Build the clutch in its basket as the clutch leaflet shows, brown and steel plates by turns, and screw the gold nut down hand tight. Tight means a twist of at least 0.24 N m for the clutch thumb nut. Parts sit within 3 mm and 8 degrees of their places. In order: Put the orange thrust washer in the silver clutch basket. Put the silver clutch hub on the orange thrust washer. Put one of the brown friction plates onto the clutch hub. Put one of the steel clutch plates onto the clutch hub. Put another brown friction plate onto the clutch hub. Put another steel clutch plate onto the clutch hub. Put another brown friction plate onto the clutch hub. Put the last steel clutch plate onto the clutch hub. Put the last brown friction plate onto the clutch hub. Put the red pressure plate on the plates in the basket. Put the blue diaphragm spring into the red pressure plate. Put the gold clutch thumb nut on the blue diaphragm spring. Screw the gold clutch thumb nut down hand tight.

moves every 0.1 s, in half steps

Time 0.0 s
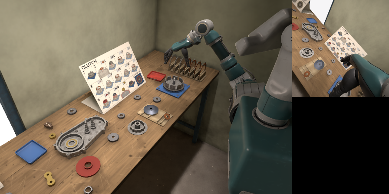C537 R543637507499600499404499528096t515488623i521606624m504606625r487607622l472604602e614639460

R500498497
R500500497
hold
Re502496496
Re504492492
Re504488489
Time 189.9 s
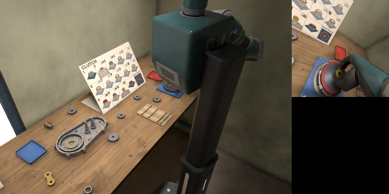C537 R550689561500600500439500579026t514526624i524566625m506567624r490543556l478542551e629613495

R499498498500538500500
R499498498500538500500t502510498
R502498499500540500500
R500498500502540499500
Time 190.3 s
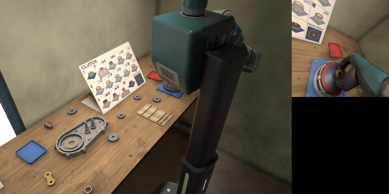C537 R550689561499600500463500593026t514526624i524566625m506567624r490543556l478542551e624624487

R499498498502540499500
R499498498502538499500
R500500500500538497500
R500500500500536500500t501508499i499497499m500496499
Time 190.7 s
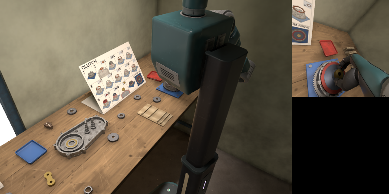C537 R550689561500600500490500599026t515526624i524566625m506567624r490543556l478542551e617633482

R499500498500522500500t500503500i500499500m500499500
Rt500500499i500501500m500501500
R500500497t500499500i500502500m500502500
Rt500499500i500503500m500502500
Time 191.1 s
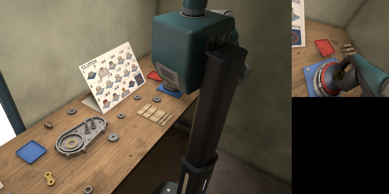C537 R550689561500600500500500600029t514524624i524567625m506568624r490543556l478542551e614636481

Rt500498500i500503500m500503500
R499498498t500495500i500505500m500505500r500499501l500499501
Ri500505500m500505500r500497503l500500503
Rr500498506l501498505
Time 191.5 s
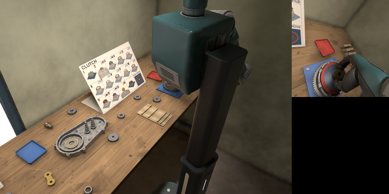C537 R550689561500600500500500600038t514520624i524573625m506573625r490541557l478541552e614636481

Ri500503500m500502500l500499503
Rr500500503l501498505
Rm500501501r500500502
Ri500500501r500500502
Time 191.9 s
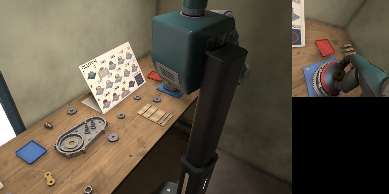C537 R550689561500600500499500600042t514519624i524575625m506575625r490540562l479539558e614636481

Rr500500502l500500502
Rr500500502l500500501
R500498500r500500502
R503498510
R503500520
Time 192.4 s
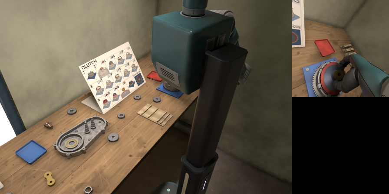C537 R550689562500600500499500600042t514519624i524575626m506575626r490540565l478539560e614636481

R495500519
R484498515500496500500t501502500
R479500519500494500500t502506500
R483500524503494500500t503509500e491496525
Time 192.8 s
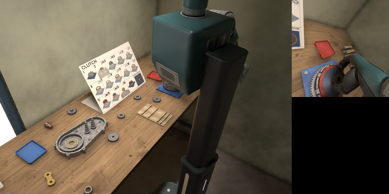C537 R548689565500600499497501600052t513509624i524575626m506575626r490540566l479539560e611636484

R491500527503494500500t503513500
R505500529502494499500t501517500
R515500526502494499500t497519499
R528500519502494499500t493518499
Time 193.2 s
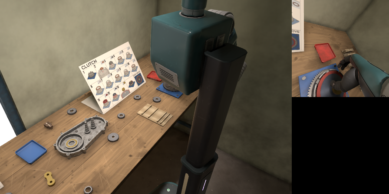C537 R547689571500600500493500600042t525518625i524575626m506575626r490540566l479539560e611635489

R531500504500494500500t491510498
R530500489500492500500t491503499
R518500478500492500500t494498500
R510498474500494500500t497493501
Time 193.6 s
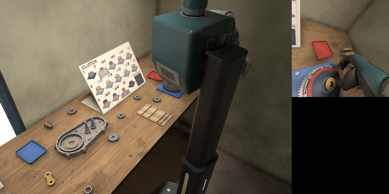C537 R553689570500600500489500599032t513529623i524575626m506575626r490540566l479539560e616631487

R500498474500494500500t500491501
R495498474500494500500t502490501
R485500474500494500500t504491501
R476500479500494500500t505492501
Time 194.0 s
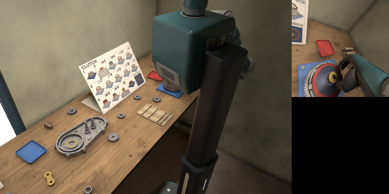C537 R553689566500600500484500599040t510520624i524575626m506575626r490540566l479539560e619631485

R469500489500494500500t507494501
R467498500501494502500
R474498513500494500500t506502500
R480500520500494500500t505506500
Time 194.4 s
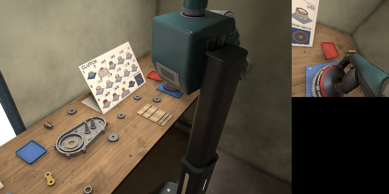C537 R547690565500600499479500598050t516510625i524575626m506575626r490540566l479539560e616632487

R490498526t502508500
R501498527501496502500t499511500
R513498526503494500500t497513499
R522498521502492499500t494513499
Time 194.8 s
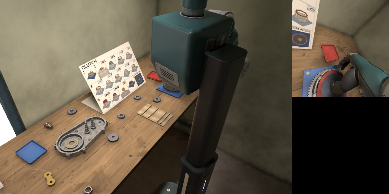C537 R545689570499600500476500597045t525515625i524575626m506575626r490540566l479539560e614631490

R529500511t492509499
R534500504502494499500
R530500487502492499500t488498500
R521502476499492498500t487494500
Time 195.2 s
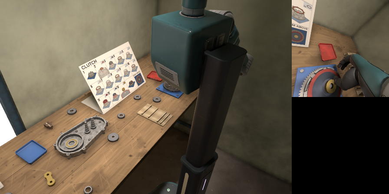C537 R551689571499600500472499596030t519530623i524575626m506575626r490540566l479539560e619628490

R511502469499492498500t489490501
R497502467500494500500t494488501
R487498474500494500500t500492501
R481500479500494500500t505497501
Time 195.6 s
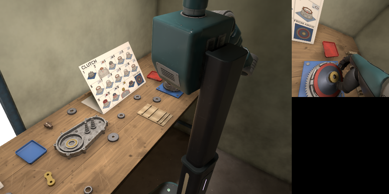C537 R551690565500600500468500595042t508518624i524575626m506575626r490540566l479539560e622627488

R476500489500494500500t507499501
R471500495500494500500t508501501
R471498505500494500500t509504501
R474498515501494502500t509507500
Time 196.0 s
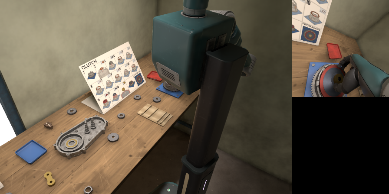C537 R547690564500600499463501593050t513510625i524575626m506575626r490540566l479539560e620628489

R484500525501494502500t507511500
R492500529500494500500t503513499
R507498528502494499500t498514499
R517498525502494499500t495512499
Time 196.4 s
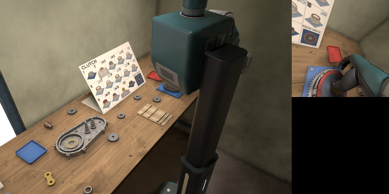C537 R544690569500600499459501591043t525518625i524575626m506575626r490540566l479539560e617627493

R527500515502494499500t493507499
R531498507502494499500t489502499
R531500491500494500500t489496500e527472502
R525502480500494500500t489491501
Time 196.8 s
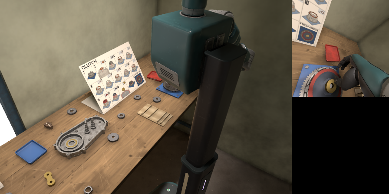C537 R549689571500600500456500590029t518531622i524575626m506575626r490540566l479539560e621623494

R516502472500492500500t492488502
R505502468500492500500t495486502
R494500469500494500500t499489501
R483500475500494500500t502492501
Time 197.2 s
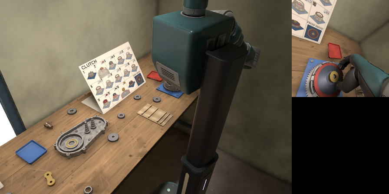C537 R551690566500600500451500587043t509517624i524575626m506575626r490540566l479539560e625620492

R476500483500494500500t505498501
R474498493500494500500t505502501
R473498501500494500500t506505500
R475498510500494500500t505507500
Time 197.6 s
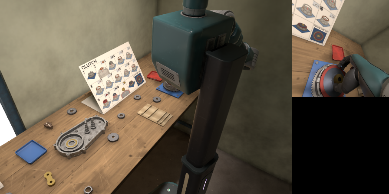C537 R546690563500600499447500585051t512510625i524575626m506575626r490540566l479539560e623622493

R480498520500494500500t505511499
R488498527501494502500t503514499
R499498531503494500500t499516498
R512498531502494499500t495516498
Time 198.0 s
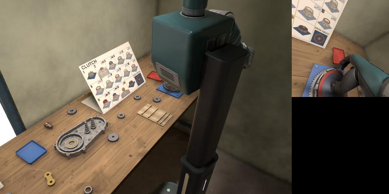C537 R543690567499600499444500583044t524516624i524575626m506575626r490540566l479539560e620622497

R523498523502494499500t493510499
R531498514502494499500t491505500
R531500494502494499500t490498500
R526502482500492500500t490493501
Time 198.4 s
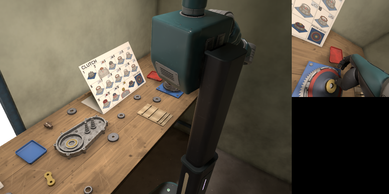C537 R547690571500600500441500581029t518531622i524575626m506575626r490540566l479539560e622618499

R519502472500492500500t492489502
R511502469500494500500t496487502
R499500470500494500500t500489502
R492498473500494500500t503491501
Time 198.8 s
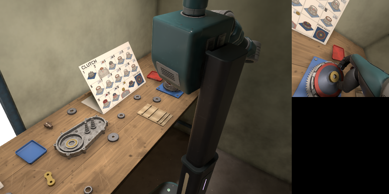C537 R550690565500600500437500578041t508519624i524575626m506575626r490540566l479539560e626615497

R490498485t505495501
Rt506498500
Rt505500500
Rt505502500
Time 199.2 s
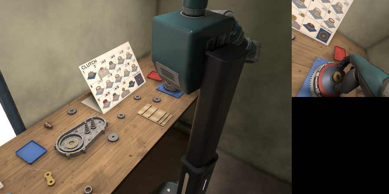C537 R549690564500600500436500577047t513513625i524575626m506575626r490540566l479539560e626615497

R499498496t504504500
Rt503505500
R492498496t502506500
R482498494t502506500
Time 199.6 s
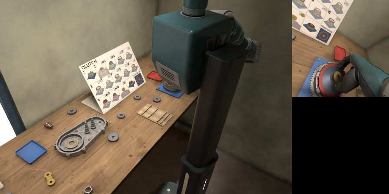C537 R548690563500600500436500577047t515514625i524575626m506575626r490540566l479539560e626615497

R473498495t502507499
R470498503t502508499
R473498514t502510499
R480498523t500513499
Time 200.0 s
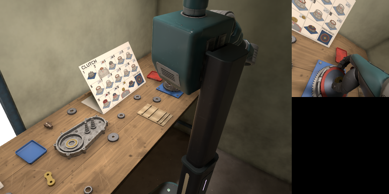C537 R544690563500600499436500577049t519511625i524575626m506575626r490540566l479539560e623619497

R492498532t498514499
R505498532t494513498
R518500526t492508499
R526500517t490503499
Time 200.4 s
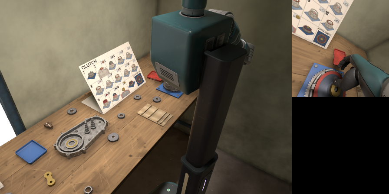C537 R543690569499600500436500577033t521527623i524575626m506575626r490540566l479539560e621618500

R531500504t491498500
R528500491t493494501
R522500480t496490502
R515498473t499490502
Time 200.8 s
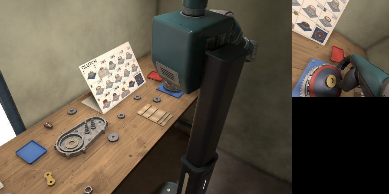C537 R549691569500600500436500577035t510525623i524575626m506575626r490540566l479539560e624615499

R505498471t501491501
R493498472t504493501
R484500477t505495501
R476498483t506498500
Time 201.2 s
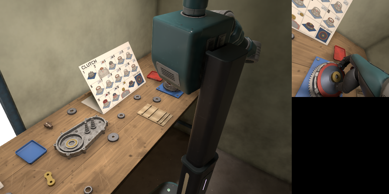C537 R549691564500600500436500577046t510514624i524575626m506575626r490540566l479539560e626615497

R473498491t507502500
R471498502t506505500
R475498514t504508500
R481498525t502510500
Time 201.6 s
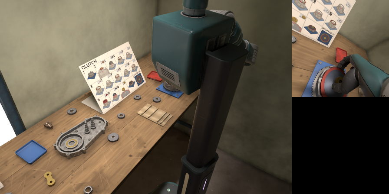C537 R544691563500600499436500577051t518509625i524575626m506575626r490540566l479539560e623619497

R492498529t499512499
R505498532t495514499
R517498528t493511499
R527498522t491509499
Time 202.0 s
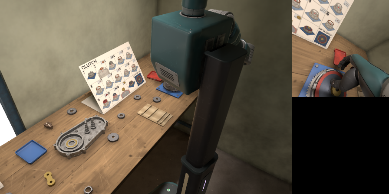C537 R542691568499600499436500577038t526522624i524575626m506575626r490540566l479539560e621619500

R534498511t489503500
R533500494t488497500
R526500482t489492501
R516502472t492489501
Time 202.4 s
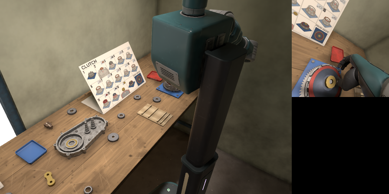C537 R549690569500600500436500577032t511528623i524575626m506575626r490540566l479539560e624615499

R504500469t497489501
R495498471t501492501
R486498475t504494501
R476498483t506497501
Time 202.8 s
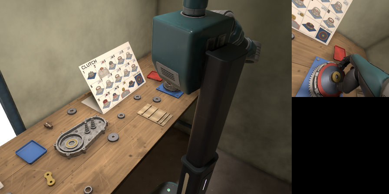C537 R549691564500600500436500577045t507515624i524575626m506575626r490540566l479539560e626615497

R474498493t507500501
R472498504t507503500
R474498513t507507500
R480498523t506511500
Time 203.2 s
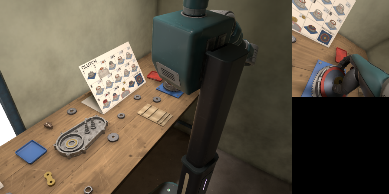C537 R544691563500600499436500577054t515507625i524575626m506575626r490540566l479539560e623619497

R492498529t503515499
R505498532t498517499
R516498530t494517498
R526498523t490512499
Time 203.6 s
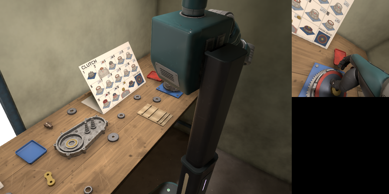C537 R542691568499600499436500577039t527521624i524575626m506575626r490540566l479539560e621619500

R533498513t487505499
R533500494t488498500
R525500480t492493501
R516498472t495491502
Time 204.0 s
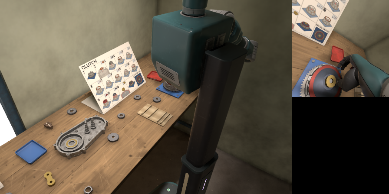C537 R549691569500600500436500577032t512529622i524575626m506575626r490540566l479539560e624615499

R505498471t499490502
R495500471t502489502
R483500475t505491501
R475498481t507495501
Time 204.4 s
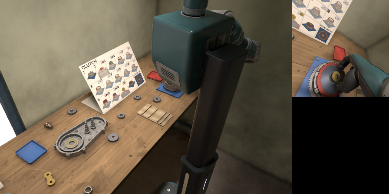C537 R549691564500600500436500577045t509516624i524575626m506575626r490540566l479539560e626615497

R476498483t507499501
R483498475t508503501
R501498479t506505500
R526498495t501504500
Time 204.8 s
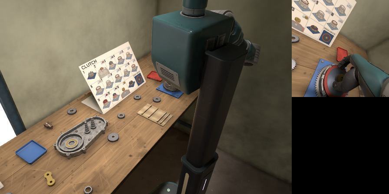C537 R546691560500600500436500577045t516515625i524575626m506575626r490540566l479539560e626617494

R532498505
R519498505t498502500
hold
hold
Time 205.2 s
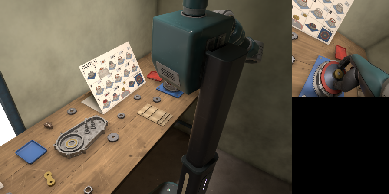C537 R550690561500600500436500577042t515518625i524575626m506575626r490540566l479539560e628614495

hold
hold
R500498497
R500496497
R499498496
